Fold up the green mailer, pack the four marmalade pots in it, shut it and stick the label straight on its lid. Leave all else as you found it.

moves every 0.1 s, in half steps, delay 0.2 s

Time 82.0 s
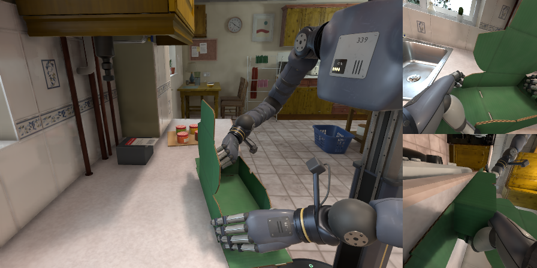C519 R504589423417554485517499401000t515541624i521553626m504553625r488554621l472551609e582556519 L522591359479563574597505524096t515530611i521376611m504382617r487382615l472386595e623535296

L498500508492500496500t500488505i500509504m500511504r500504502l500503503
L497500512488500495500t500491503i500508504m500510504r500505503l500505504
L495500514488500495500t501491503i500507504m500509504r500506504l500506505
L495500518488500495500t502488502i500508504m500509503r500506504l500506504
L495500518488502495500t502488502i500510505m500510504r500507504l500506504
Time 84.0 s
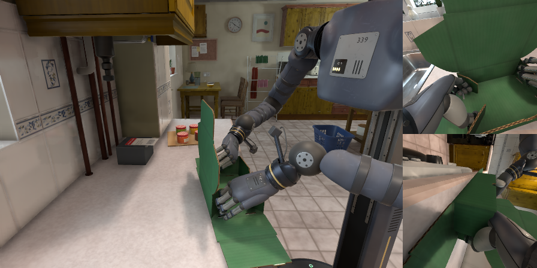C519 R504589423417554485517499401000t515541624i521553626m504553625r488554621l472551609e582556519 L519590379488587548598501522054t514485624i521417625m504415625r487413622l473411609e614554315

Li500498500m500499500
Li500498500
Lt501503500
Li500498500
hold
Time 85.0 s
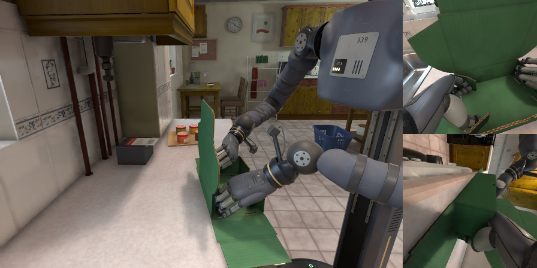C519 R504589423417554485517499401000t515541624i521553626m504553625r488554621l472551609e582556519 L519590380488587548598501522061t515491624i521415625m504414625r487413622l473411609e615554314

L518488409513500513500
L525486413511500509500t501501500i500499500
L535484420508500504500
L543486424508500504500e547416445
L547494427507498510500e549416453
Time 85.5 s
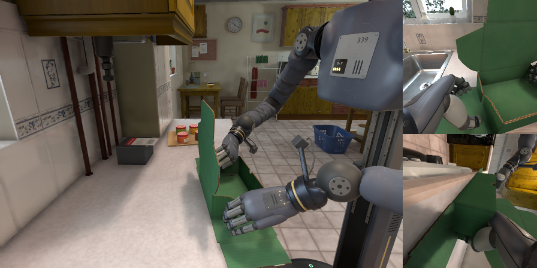C519 R504589423417554485517499401000t515541624i521553626m504553625r488554621l472551609e582556519 L524586358480580557597508522064t515492624i521414625m504414625r487413622l473411609e629538297

L551502427509498515500e548422463
L556506429509498515500
L558510431509498517500
L562516436511500519500
L551514449509500515500
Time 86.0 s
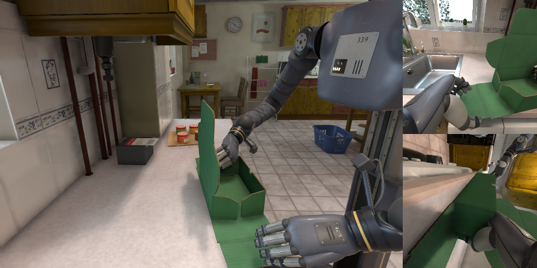C519 R504589423417554485517499401000t515541624i521553626m504553625r488554621l472551609e582556519 L538585338470573562595518525064t515493624i521414625m504414625r487413622l473411609e642518288

L526508475
hold
hold
L496500502
hold
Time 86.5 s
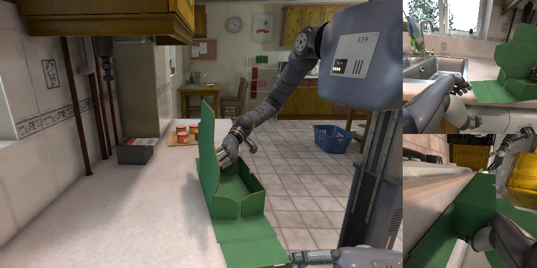C519 R504589423417554485517499401000t515541624i521553626m504553625r488554621l472551609e582556519 L546587329464567565593524526064t515493624i521414625m504414625r487413622l473411609e644512287

Lt500501500i500499500
Lt500505501i501494501m500497501r500505499l500501500
Lt500511501i502488501m501491501r500524491l502516502
Lt500515499i502487500m502485500r502543470l505541491
Lt500514498i502488498m502484499r503539453l507549465
Lr502521459l504531453
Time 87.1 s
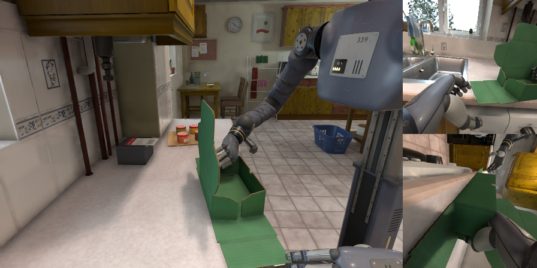C519 R504589423417554485517499401000t515541624i521553626m504553625r488554621l472551609e582556519 L546587329464567565593524526080t515501625i522404626m505408626r487430617l474421611e644512287

Lr501505477l501509464
Lm500498500
Li500499500l501500496
Lr500500498l501500498
Lr500500498l501500498
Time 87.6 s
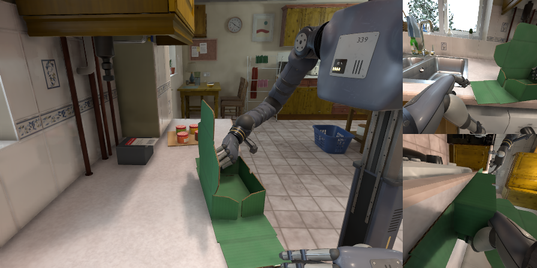C519 R504589423417554486517499401000t515541624i521553626m504553625r488554621l472551609e582556519 L546587329464567565593524526096t515512623i523395624m506394625r490460570l478462563e644512287

Lr500500498
L506510500502498502500t500488501i500507501m500508500r500499498l500499498
L524532501506496504500t500483501i500512501m500513500
L532550504510494507500t500485501i500513501m500513501
L525554510510494507500t500487500i500512500m500513500
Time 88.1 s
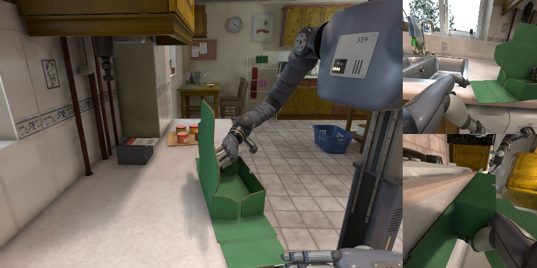C519 R504589423417554485517499401000t515541624i521553626m504553625r488554621l472551609e582556519 L549590329462565566593525528086t515502624i523401626m506401625r490460566l479461560e645514288

L511556515510494507500t500486500i500511500m500512500
L497560518512496505500t500487500i500511500m500512500
L489552523514498505500t500488500i500511500m500512500
L482532527512498503500t500498500i500512500m500512500
L480514529508498500500t500498500i500505500m500505500
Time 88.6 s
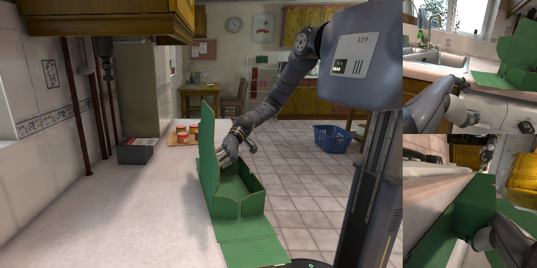C519 R504589423417554486517499401000t515541624i521553626m504553625r488554621l472551609e582556519 L551605334456555571590527535047t515482624i523420626m506420625r490460566l479461560e646530295

L480502531t500498500i500505500m500504500
L484488527
L487466513496502498500t500497499i500504499m500503499
L492450502490504495500t500499500i500501500m500501500
L490444501486506493500
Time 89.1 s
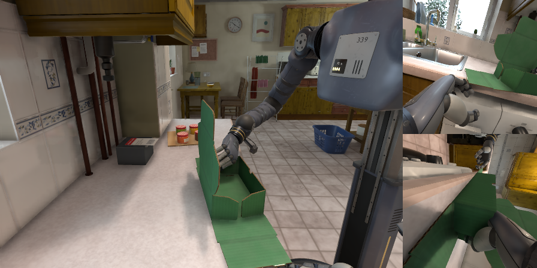C519 R504589423417554485517499401000t515541624i521553626m504553625r488554621l472551609e582556519 L547603340456553572590526536035t515479624i523429625m506428625r490460566l479461560e645533297

L488446505484506493500i501498500
L485446511484504493500
L487456513488504495500
L492478508
L496496502498500500500
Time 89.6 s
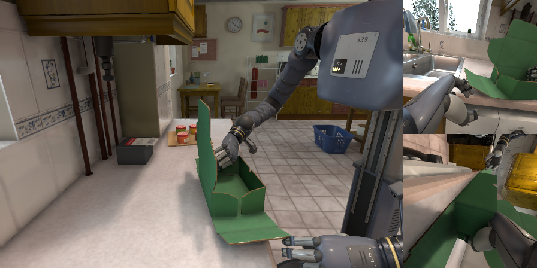C519 R504589423417553485517499401000t515541624i521553626m504553625r488553621l472551609e582556519 L545589342462564566593525528035t515479624i524429625m506428625r490460566l479461560e648525293

Li500498501
hold
hold
L488480505495508510500
R502522500 L477460513489516517500
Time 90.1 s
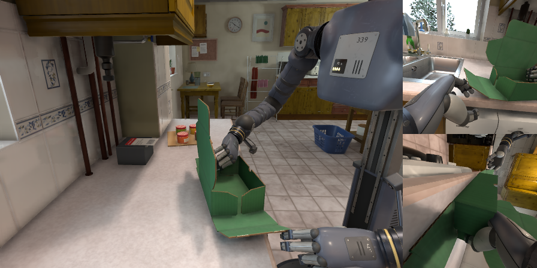C519 R504589423417553485517499401000t515541624i521553626m504553625r488553620l472551609e582556519 L544589342462565566592525528036t515479624i524427626m506428625r490460566l479461560e649525293

L475458519487520521500i500500499
R502522498 L479466523485520523500
L482474525485518523500
R504522498 L484478529485518523500
L484482531483520521500
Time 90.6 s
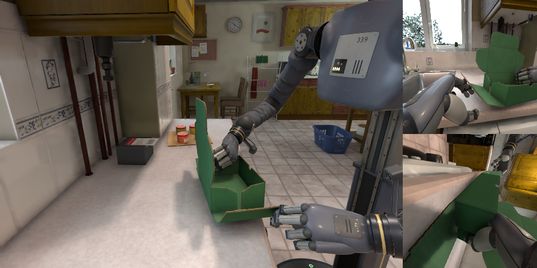C519 R504589423416552485517499401000t515541624i520553626m504552625r488552620l472551609e582556519 L540579347460565564588546509035t515479624i523429625m506428625r490460566l479461560e643522290

L482486533481522517500i501498501
L484490533479522517500i501497501
L484490533479522517500i501496502
L484492533481524515500i501495501
L484492529481524513500i501495501
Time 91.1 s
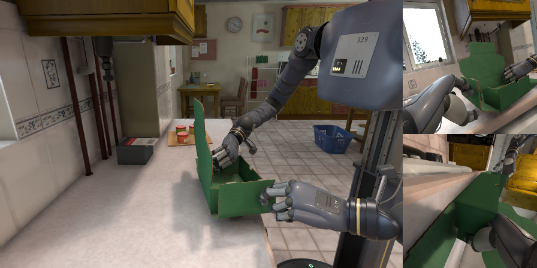C519 R504589423416552485517499401000t515541624i520553626m504552625r488552620l472551609e583556519 L536575355460570559578560482034t515479624i523430625m506428625r490460566l479461560e636522289

L484494525479524511500
L487496523481524511500
L491498513488514505500i501500500m500499500
L496500506496504502500i500502500
hold
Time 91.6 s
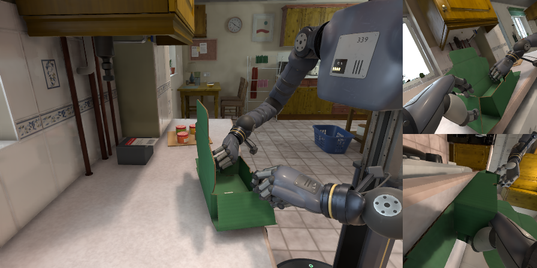C519 R504589422416552485517499401000t515541624i520553626m504553625r488553620l472551609e583557518 L533574361464575555565563457036t515479624i524426626m506430625r490460566l479461560e625519287

Lm500498501
L498500498502498498500
L503496482506490492500m501498501
L508490464511480485500
L511492457515476483500m500500499
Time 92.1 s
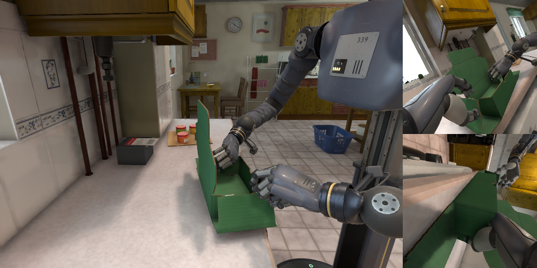C519 R504589422416553486517499401000t515541624i521553626m504553625r488553620l472551609e583557518 L533573360464575556568562461036t514479624i524428626m506428626r490460566l479461560e627519287

L511498455517474485500t501499500
L509502452519474485500
L509504452519476483500
L507508448519478483500
L507512446521478483500
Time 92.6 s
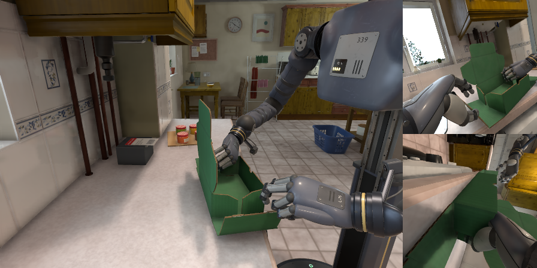C519 R504589422416553486517499401000t515541624i521553626m504553625r488553620l472551609e583557518 L537572347462571559583554488036t515478624i524428626m506428625r490460566l479461560e637515286

L505520454521480481500
L504530466519480481500
L501542484517482483500
L500550498515486485500
L500534504509492491500
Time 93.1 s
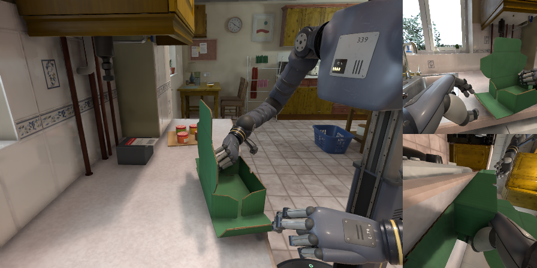C519 R504589422416553486516499401000t515541624i521553626m504553625r488553620l472551609e583557518 L539579336461566565591540514035t515478624i524428626m506428625r490460566l479461560e640514287

hold
L498502502
hold
L496504504502500498500
L495522514508498498500
L492540528514496499500
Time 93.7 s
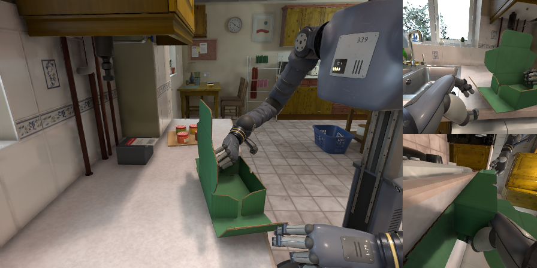C519 R504589422416553486516499401000t515541624i521553626m504553625r488553620l472551609e583557518 L539583337462565566592535519035t515478624i524428626m506428625r490460566l479461560e640518288

L491544542514496499500
L489534549508498500500
L489510543500504506500
L490484533491510511500
L490466529485516517500i500501499
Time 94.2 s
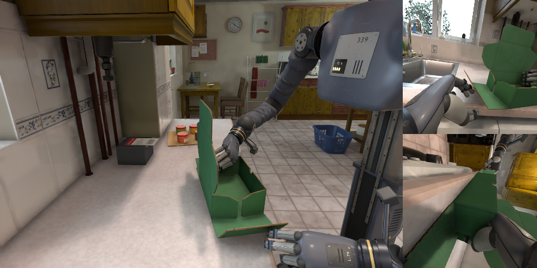C519 R504589422416553486516499401000t515541624i521553626m504553625r488553620l472551609e583557518 L537592347461558571591533523035t515478624i524428626m506428625r490460566l479461560e639530294

L490460527481520523500i500501499
L490464527479520523500
L490470529481522523500
L490478527481522521500
R502522502 L488482525479522519500i500499501
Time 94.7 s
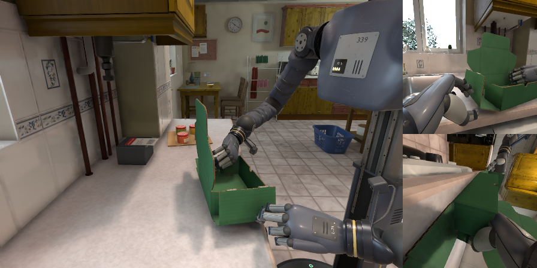C519 R504589422416552485517499401000t515541624i520553626m504553625r488553620l472551609e583557518 L535583354461562568586552502034t515478624i523429625m506428625r490460566l479461560e635528292

L488484527479524519500
L486486531481524519500i500498501
L484488533481524517500t502492499i500501500m500501500
L482492533479526513500t501487498i500503499m500503499r500500497l500500498
L480496535477528511500
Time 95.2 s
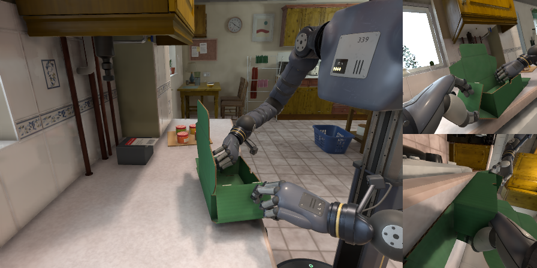C519 R504589422416553486516500401000t515541624i521553626m504553625r488553620l472551609e583557518 L533578360463568563572564473041t515484625i523428626m506428625r490460566l479461560e627524289

L476500537477526511500m500502500r500500497l500500497
L474504536477526509500r500500497
L474506532478526507500t493493499i500501500m500501500r500500497l501499498
L474506524476524505500t492496500i500502500r500500497l501499498
L481506523474524502500t495503501i500500501m500499500r500500497l501499498
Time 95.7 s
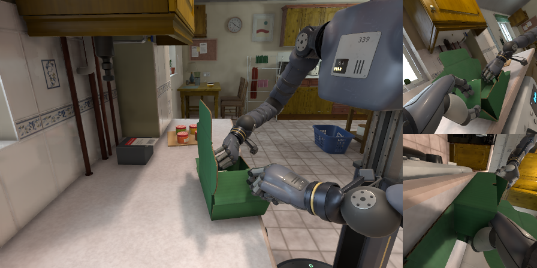C519 R504589422416553486516500401000t515541624i521553626m504553625r488553620l472551609e583557518 L531575368473578556556560443025t523471622i523431625m506431624r490460562l479461556e613517288

L485506521472524500500t496507502i500499500r500499498l500500498
L487508521472524496500t496509502i500498500m500498500l500500499
R500520504 L489514521470522494500m500499501r500499500
L491520519468520494500t496510503r500500502l500500502
L491528513470520492500r500500503
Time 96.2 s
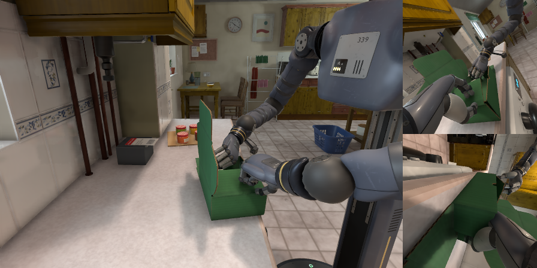C519 R504589422416553486516499401000t515541624i521553626m504553625r488553620l472551609e583557518 L528576373484590540539543419020t519465621i523431625m506429624r490459559l479460554e594505289

R500520506 L490534507472520492500t496512504i500499501l500501503
L490534503482514495500r500500502
Lr500500502
L494532502498500498500t493514504l501500501
L496532502r500500502
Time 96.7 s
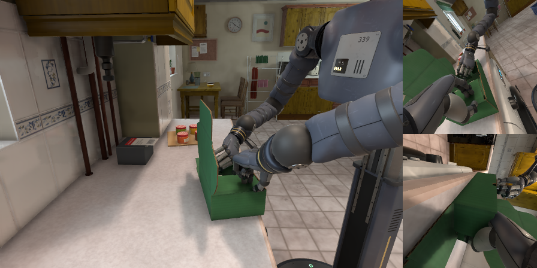C519 R504589422416553486516499401000t515541624i521553626m504553625r488553620l472551609e582557518 L528576374493597522526523406019t522463620i523429626m506429625r490459562l478461557e581493295

Ll500500501
Lt493515505
L496528502498498500500i500499500m500499500l500500501
L496516504490498497500t493517505i500497500m500497500
L496502502484500495500t493522505i500492500m500492500r500501501l500500501
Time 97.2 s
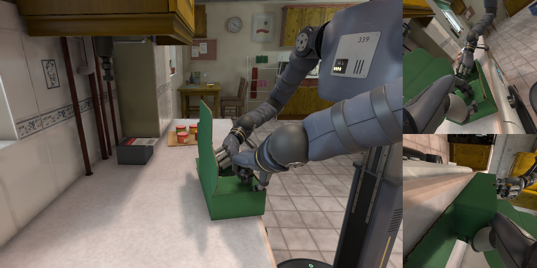C519 R504589422416553486516500401000t515541624i521553626m504553625r488553620l472551609e582557518 L528577374494598521527522406019t522463619i523429626m506429625r491459565l479461558e581492295

L496500498484500497500t494525504i500490500m500490500
L498504496490498497500t496518502i500491500m500492500l500500501
L498502494498498500500i500493499
R500520504 L500504494508500502500m500498500
L500510492520502505500i500498500
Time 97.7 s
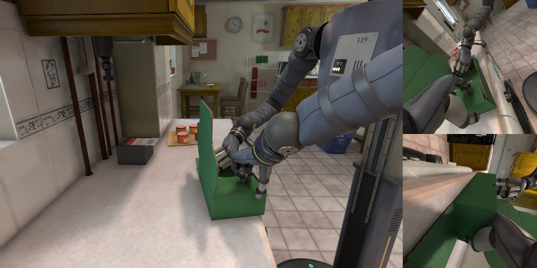C519 R504589422417553486516499401000t515541624i521553626m504553625r488553620l472551609e583557518 L528576373497599511527511405054t515487624i523419626m506418625r491460566l478461559e576484298

L498516492530504508500i500501500
L498520492534502508500
L498520494530500508500i500502500
L498514498518500505500
R500520506 L496508500
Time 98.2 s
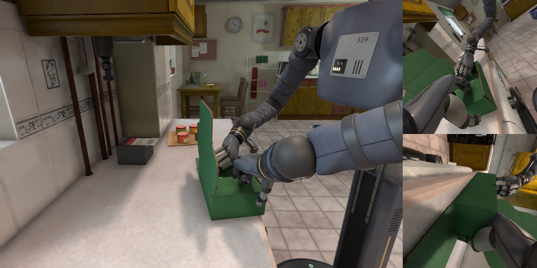C519 R504589422416553486516499401000t515541624i521553626m504553625r488553620l472551609e583557518 L528579372491594533524534409058t515489625i523417625m506416625r491460566l478461560e589504292

Lm500502501
hold
hold
Lm500502500
Lt500496499i500504500m500505499
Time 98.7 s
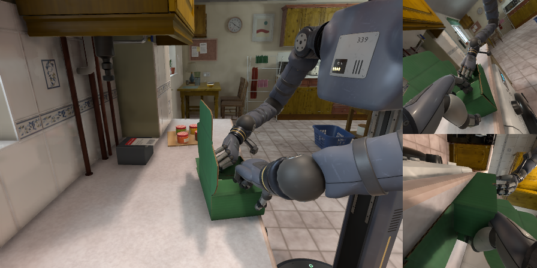C519 R504589422417553486516499401000t515541624i521553626m504553625r488553620l472551609e583557518 L528580372490592538524539411057t515489625i523418625m506417626r491460566l478461560e590506291

L494504504t500489499i500510500m500511499
L492506506496500498500t500492499i500504500m500505499l500500499
L494506506492498498500t501482497i499509499m499510498r500499498l500500497
L494508504490498497500t501492499i500503499m499505499r500500497l501500497
L496508506488500495500t500501500i500501500m500502500
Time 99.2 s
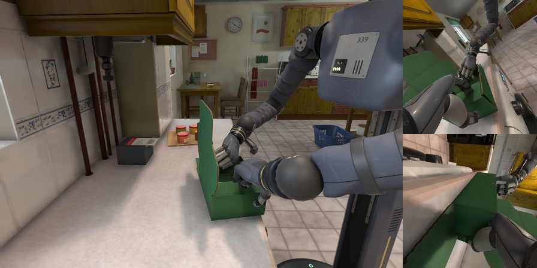C519 R504589422417553486516499401000t515541624i521553626m504553625r488553620l472551609e583557518 L527580373490593536524538410042t515480624i524424625m507422625r491460566l478461559e589505292

L496508506486500495500i500499500r499499498
L494508506484502495500
L492510508480504495500
L491512509474504492500
L491516509469506490500
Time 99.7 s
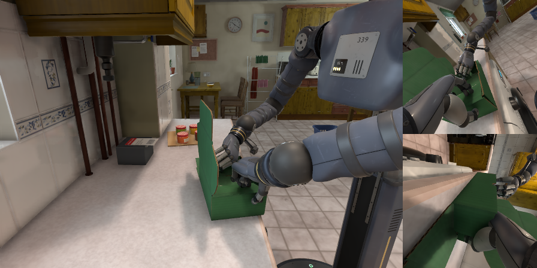C519 R504589422416553486516499401000t515541624i521553626m504553625r488553620l472551609e583557518 L527581374493596526524527407039t515479623i523425625m507424624r490459562l479461556e581498295

L490520505468512492500
L490522501472518494500
L490516497482512497500
L492510496t500496500i500503500m499504500
L494506496
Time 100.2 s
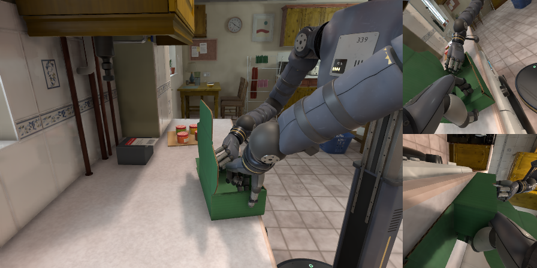C519 R504589422417553486516499401000t515541624i521553626m504553625r488553620l472551609e583557518 L525585375499600502515502401039t515479623i523425625m507424624r490459562l479461556e567486306

L496506498502500500500i500504500
L496504496514500501500t500498500i500504500m500504500
L497502490528500504500t500498500i500504500m500504500
L497500486534500504500t500498500i500504500
L497498488532500504500t500498500i499505499m500504499
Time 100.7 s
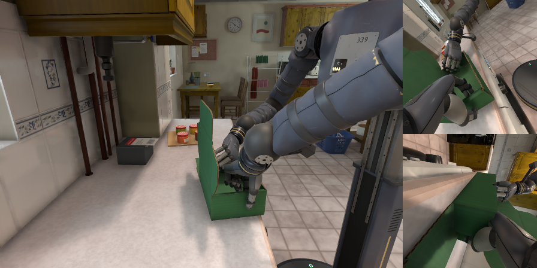C519 R504589422417553486516499401000t515541624i521553626m504553625r488553620l472551609e583557518 L524585374499600507514507401033t515475623i524427625m506427625r490459562l479461556e572494302

L496498492526500504500t500498500m500505499
L498498496518498503500t500498500i499505499
Lt500498500i500505500m500505499
Lt500497500i500505500m500505499
L496502496502500500500t500496499i500506499m500506498
